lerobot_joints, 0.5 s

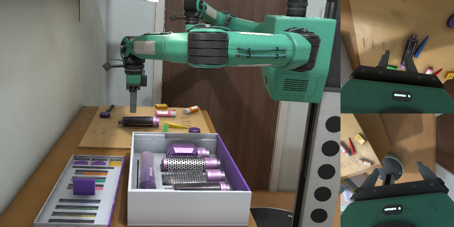R joints 97 57 -76 123 -76 104 -112, 458 -253 242, 1 0 -100, 0 -100 0, 110. L joints 95 47 -99 98 92 -84 62, 609 257 96, 0 1 -100, 19 -98 -1, 43. Torso joints 563. Base. Camera 338 1508 448, 11 -95 -28, -99 -12 5
{"right_j1.pos": 97.1, "right_j2.pos": 57.3, "right_j3.pos": -76.3, "right_j4.pos": 123.0, "right_j5.pos": -76.3, "right_j6.pos": 104.1, "right_j7.pos": -112.3, "right_grip.pos": 100, "left_j1.pos": 94.8, "left_j2.pos": 46.8, "left_j3.pos": -99.1, "left_j4.pos": 97.9, "left_j5.pos": 92.3, "left_j6.pos": -84.3, "left_j7.pos": 61.6, "left_grip.pos": 39, "t1.pos": 563.0, "forward.pos": 0.0, "left.pos": 0.0, "turn_left.pos": 0.0}

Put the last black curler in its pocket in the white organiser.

{"right_j1.pos": 97.1, "right_j2.pos": 57.4, "right_j3.pos": -76.3, "right_j4.pos": 123.0, "right_j5.pos": -76.2, "right_j6.pos": 104.1, "right_j7.pos": -112.3, "right_grip.pos": 100, "left_j1.pos": 93.4, "left_j2.pos": 39.5, "left_j3.pos": -97.9, "left_j4.pos": 92.2, "left_j5.pos": 92.1, "left_j6.pos": -84.1, "left_j7.pos": 63.2, "left_grip.pos": 39, "t1.pos": 563.0, "forward.pos": 0.0, "left.pos": 0.0, "turn_left.pos": 0.0}
